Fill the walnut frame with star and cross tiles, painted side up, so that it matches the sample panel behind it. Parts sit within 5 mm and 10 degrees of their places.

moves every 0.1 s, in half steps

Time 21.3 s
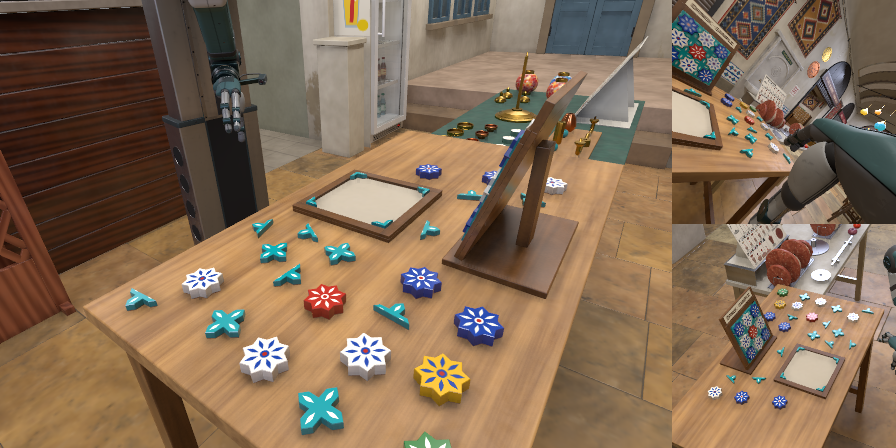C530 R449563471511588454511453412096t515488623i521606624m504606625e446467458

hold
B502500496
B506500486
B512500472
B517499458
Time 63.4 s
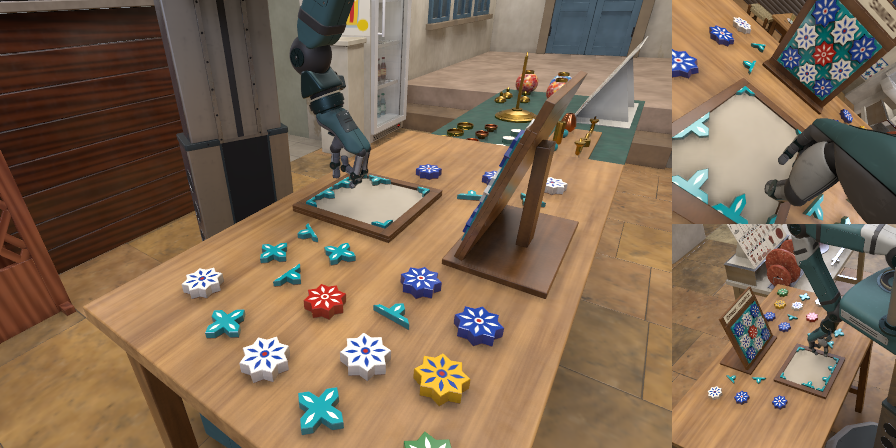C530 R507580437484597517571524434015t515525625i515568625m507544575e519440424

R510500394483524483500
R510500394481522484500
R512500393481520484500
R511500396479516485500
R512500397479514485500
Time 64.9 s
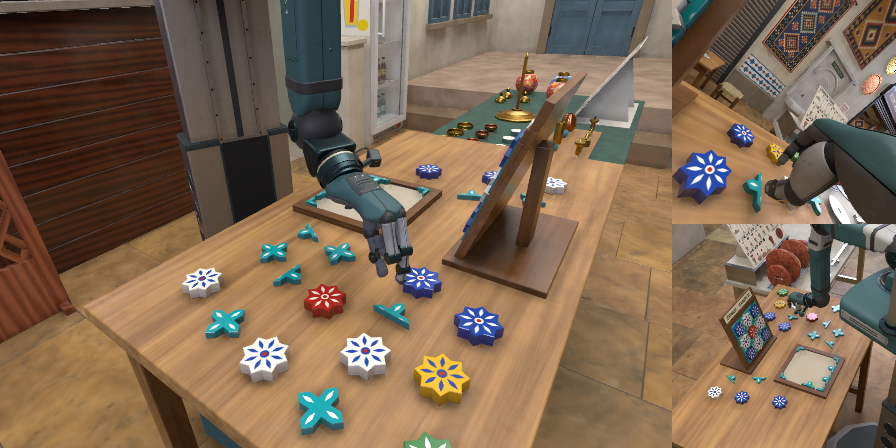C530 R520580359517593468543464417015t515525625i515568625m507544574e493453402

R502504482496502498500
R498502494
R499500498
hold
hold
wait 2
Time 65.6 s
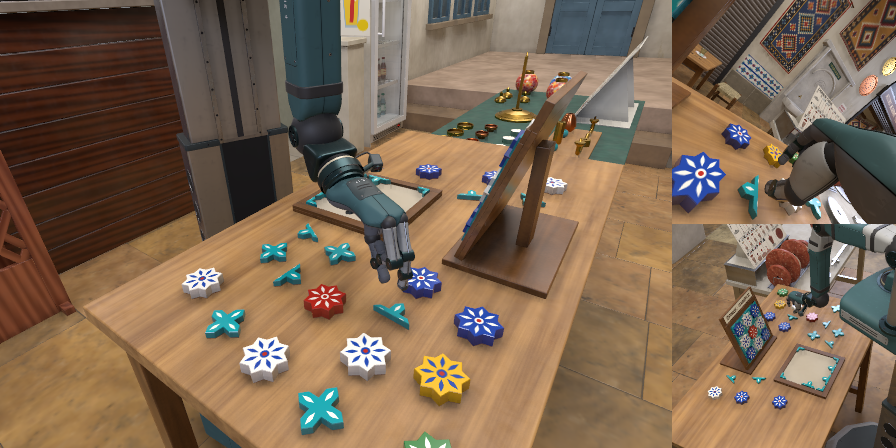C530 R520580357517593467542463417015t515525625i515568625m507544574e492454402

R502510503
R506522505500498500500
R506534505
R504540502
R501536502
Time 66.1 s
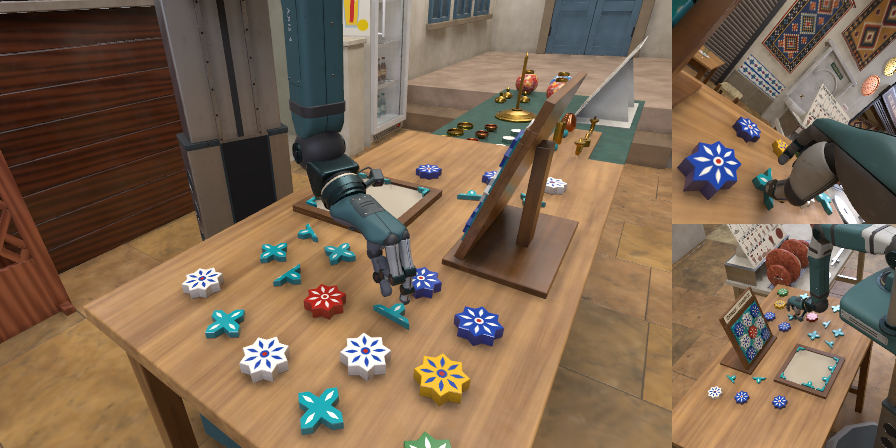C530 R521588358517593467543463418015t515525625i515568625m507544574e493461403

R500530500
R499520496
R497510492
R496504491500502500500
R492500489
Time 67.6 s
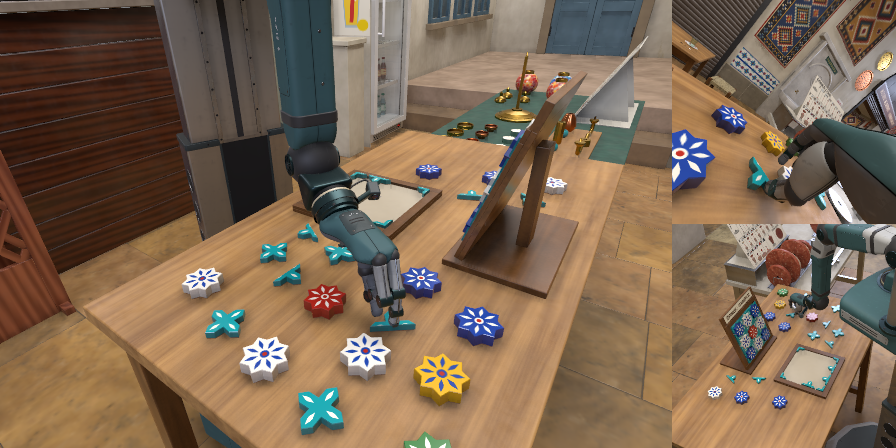C530 R516588350516593466538463416015t515525625i515568625m507544574e489463401

R497462500504502499500
R494460499510506497500
R490466497518512494500
R488476497526516491500
R485488496533522488500
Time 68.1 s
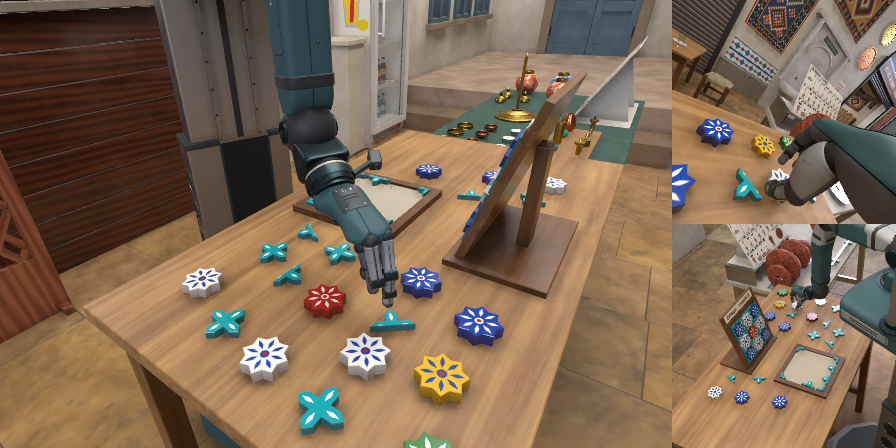C530 R514580350518596479528474408015t515525625i515568625m507544574e488451400

R482494496536528484500
R480498497533530484500
R482502498527528486500
R486506498519522489500
R490510497513516491500
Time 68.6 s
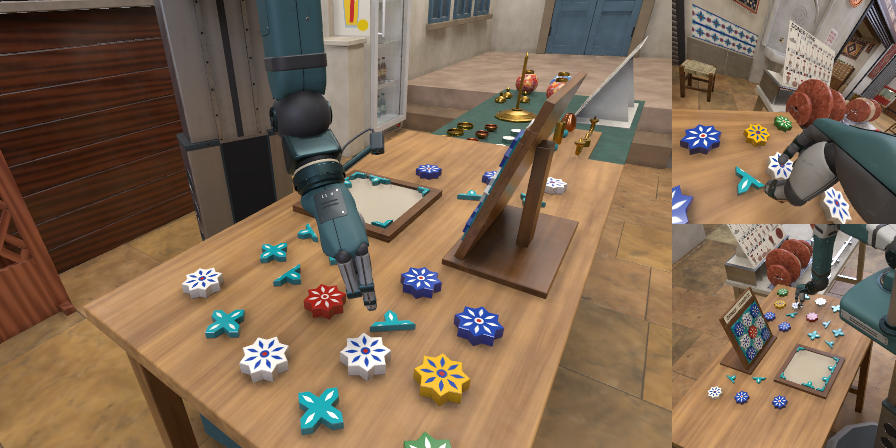C530 R511581350528596497503496400015t515525625i515568625m507544574e485446398

R494508499506510495500
R497502500
hold
hold
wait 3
R508512501500498500500t500505500i500495500
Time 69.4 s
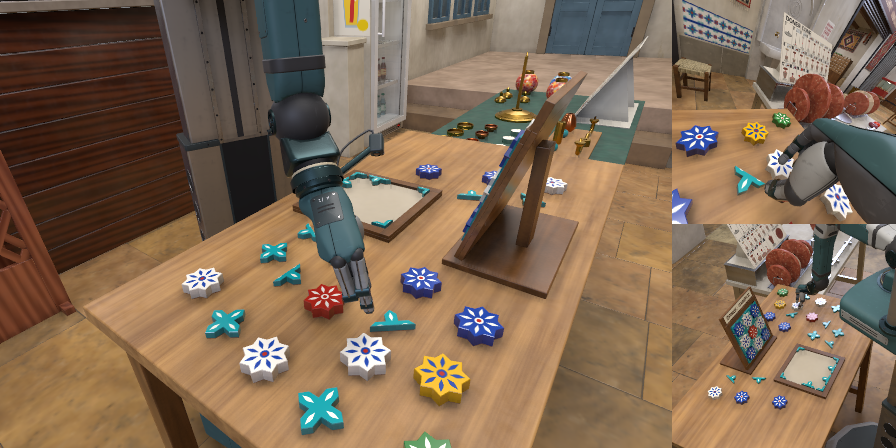C530 R510581350529596498500498400015t515525625i515568625m507544574e484447398

R514524502500496500500
R517530503t500503499i500498499
R514532502500498500500t500504499i500497499m500500498
R510530500500498500500t500502499m500500499
R506530501t500503500i500496500m500500498
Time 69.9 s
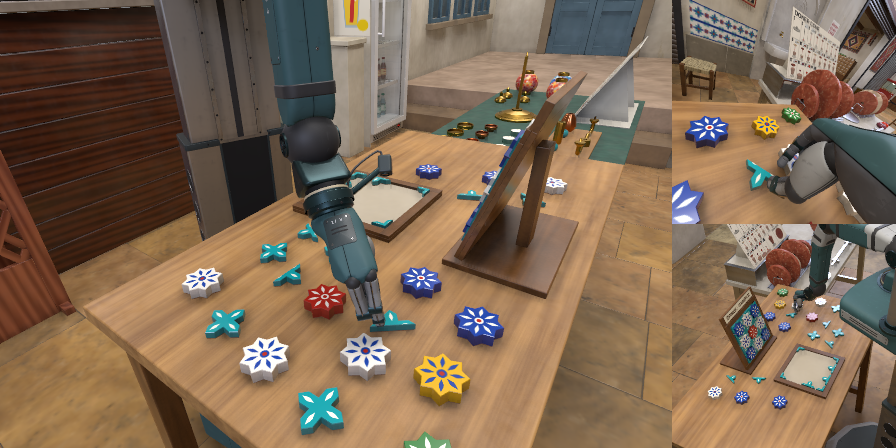C530 R514589351529596499503498400007t515531624i516563625m507544573e486454399

R501526502m500500497
R500520500
R500512500t500499501i500502501m499500502
R500508500m499500502
Rt500498500
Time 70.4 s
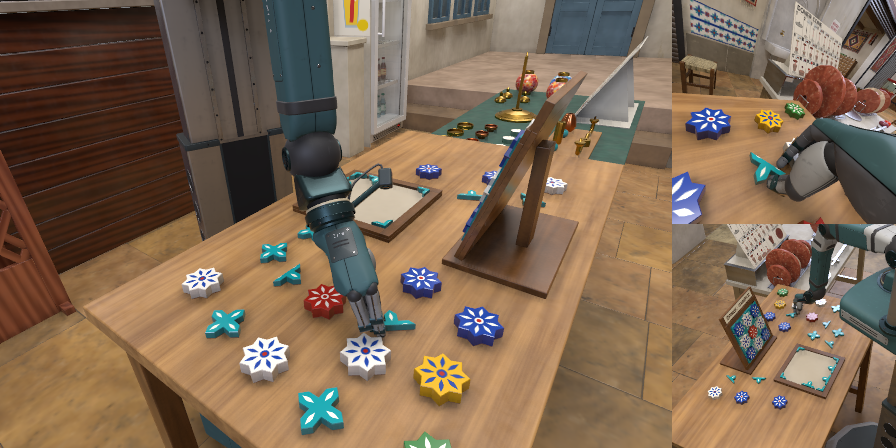C530 R514594351529596499503498400006t515531625i516562626m506544573e486459400

Rm500500501
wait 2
Rt500505500i500494500m500500501
Rt500504500
Rt500504500i501493499
Rt500504500i501493499
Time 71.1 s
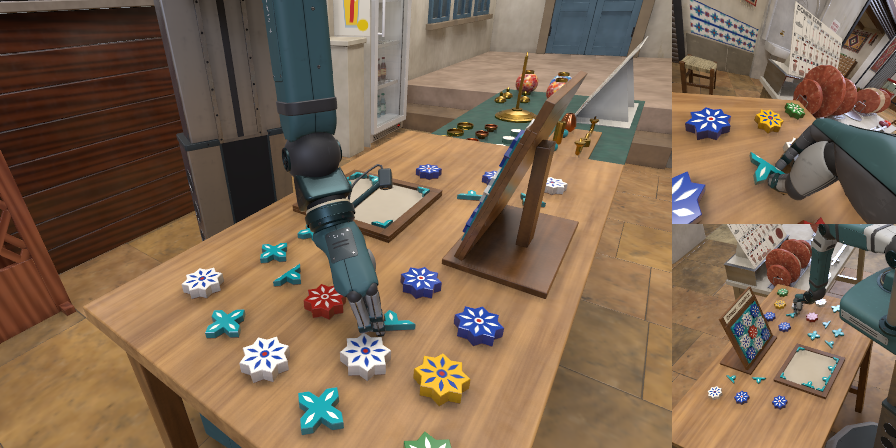C530 R514594351529596499503498400001t515534624i516557626m506544574e486459400

Rt500504500i501494500
Rt500501500i500499500
R498498501t500502499i500498499m500500498
R498486501t500504499i500496498m500500497
R501472502t500508498i500495498
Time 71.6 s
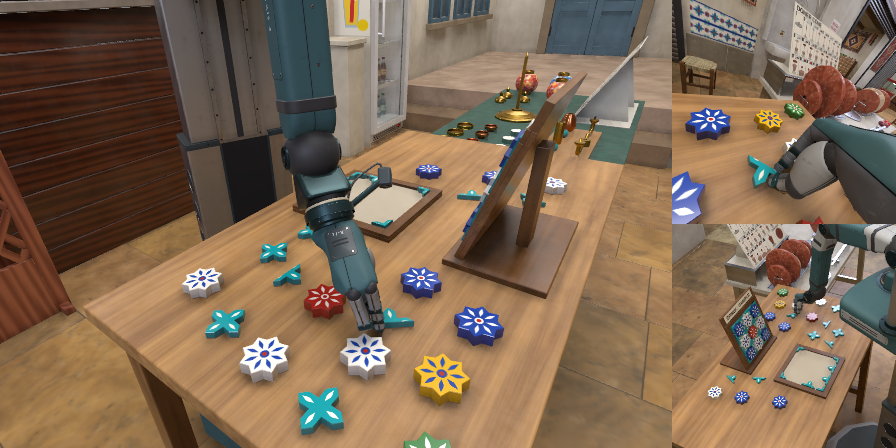C530 R514592351529596499503498400000t515534625i516553626m506544573e486458400

R502462513500498500500t501508499m500500497
R505460531501496502500
R510464555500492503500
R512472575500488503500
R515484593501484504500
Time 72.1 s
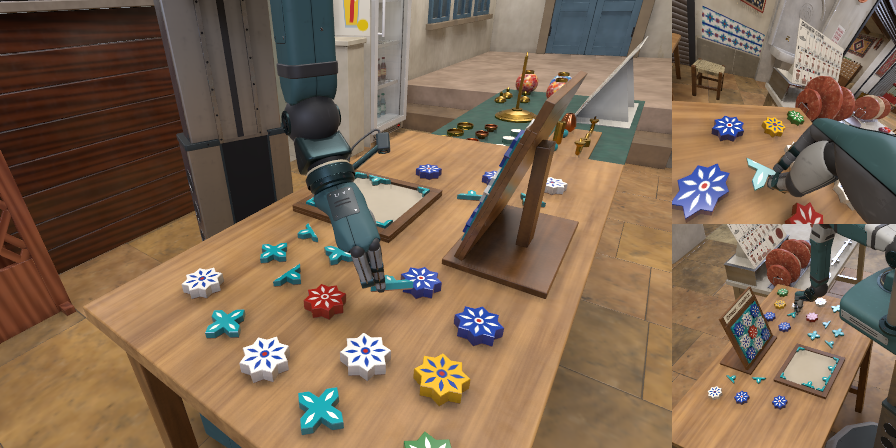C530 R515583361528596500509498400000t515533626i517551625m506544570e489447400

R519494605501482504500
R520500609500480503500
R521502611500478503500
R522502610500478503500
R521500611500476503500
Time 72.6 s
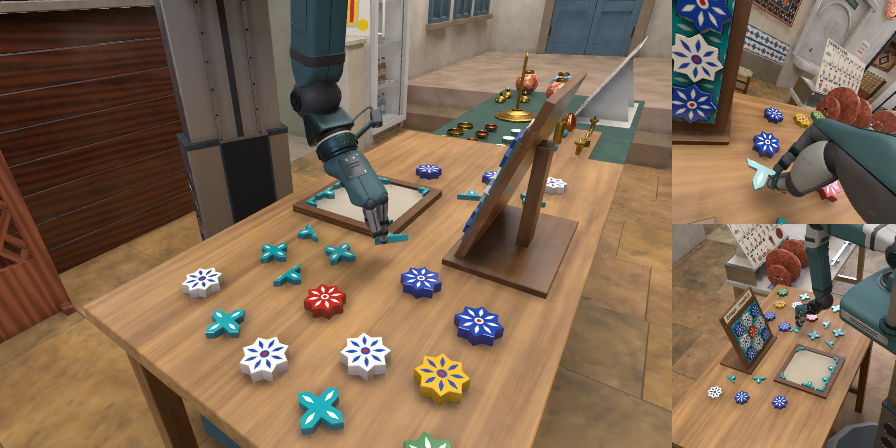C530 R519582390524597505527498404000t515533626i517551625m506544570e500445406

R521500611501474504500i500499500m500500499
R520502609501472504500
R519512602500474503500
R517520589498476501500
R514520567500482500500
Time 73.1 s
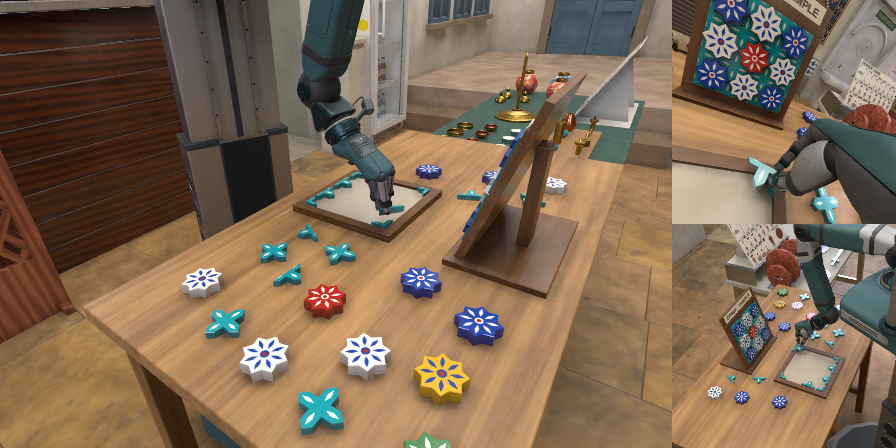C530 R523584414520598508547498412000t515535625i516554626m506544569e514450417

R510516545501488502500
R505510524501492502500
hold
hold
hold
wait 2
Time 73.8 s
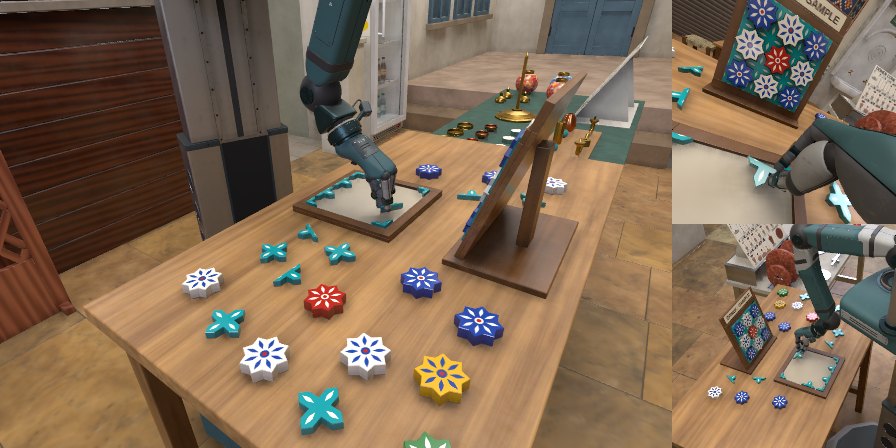C530 R524587423518598510555498416000t515535625i516554626m506544569e517453421

hold
R502508499502506496500
R502516496504510492500
R501518494503510493500
R501518494502506496500
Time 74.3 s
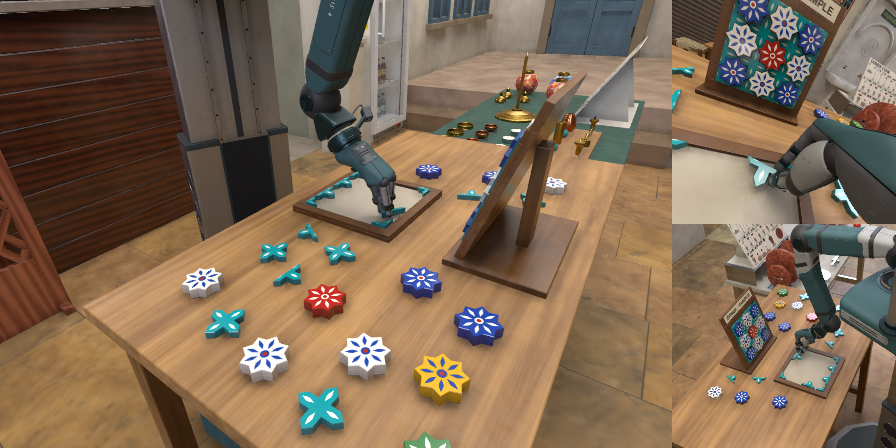C530 R525590422522597511550498413000t515535625i516554626m506544569e516456420

R499514498
R500510500
hold
R500502500
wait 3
Rt501503499i501497499
Rt500499500i500501500
Rt500498500i500502500
Rt500496500i499506501
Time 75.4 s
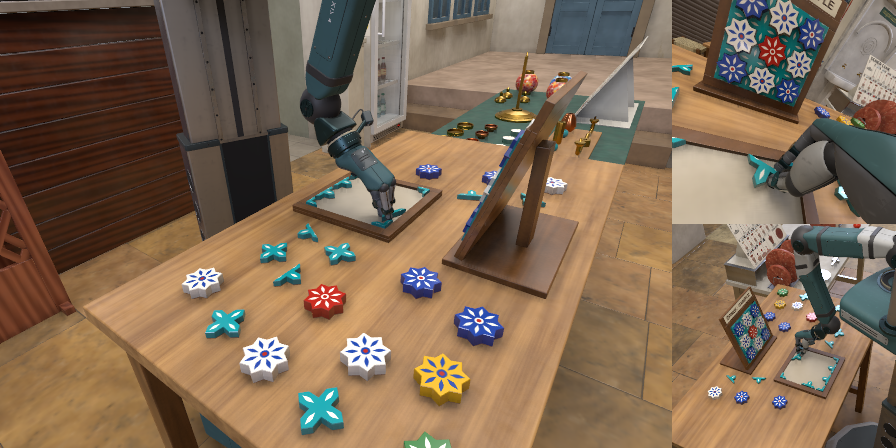C530 R525591422523597511549498413000t515534625i516554626m506544569e516458421

Rt500493499i499509499m500500501
Ri498511499m500500503
Rt500498499m500500504
Rt500502500i499504500m500500502
R498500501491500491500t500504500m500500502
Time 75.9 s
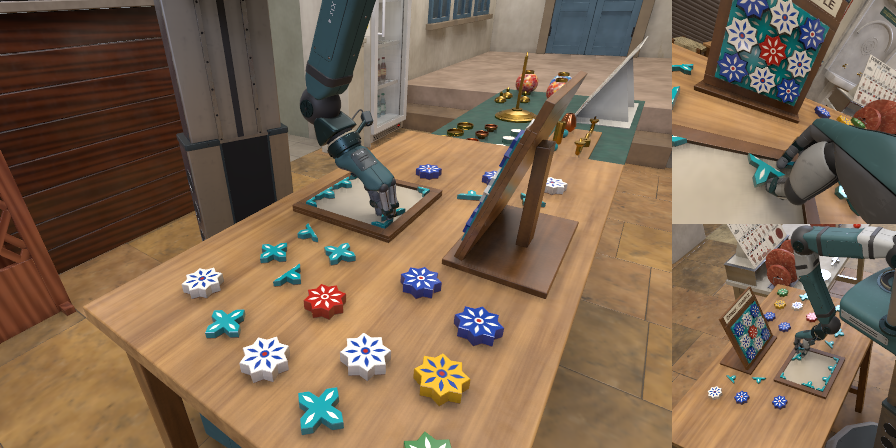C530 R525592422523597511549498413008t515529624i516560625m506544573e516458421

R497496502476498478500
R494496505465498466500i499504501
R493496507458496462500m500500501
R497498507465494471500
R507498500477492489500i500499500
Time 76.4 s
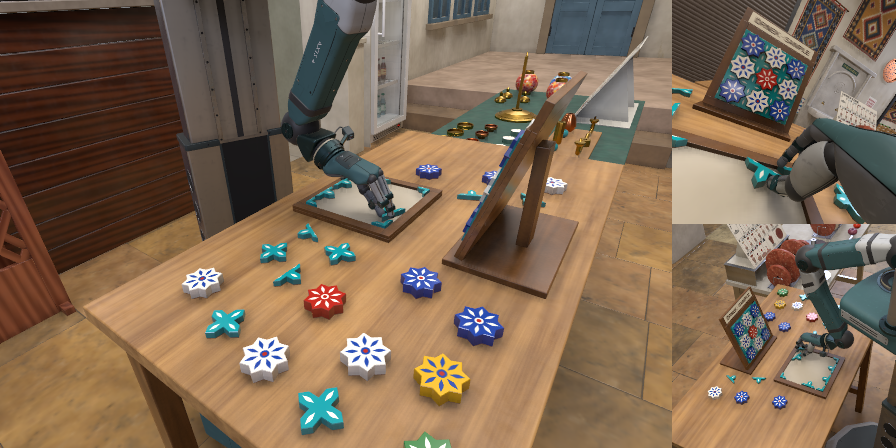C530 R525590422546588486547463420007t515532625i515564626m506544574e513476424

R515500494488492504500
R518500494493490510500
R516500496493490510500
R514498495494492509500
R509500496495494506500
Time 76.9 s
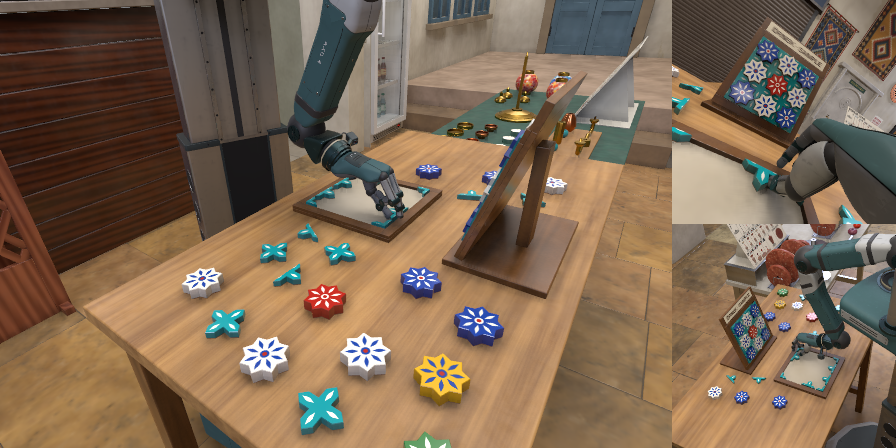C530 R529590421542589482556459428006t515532625i515562626m506544574e515474425

R508500497496496505500
hold
hold
hold
hold
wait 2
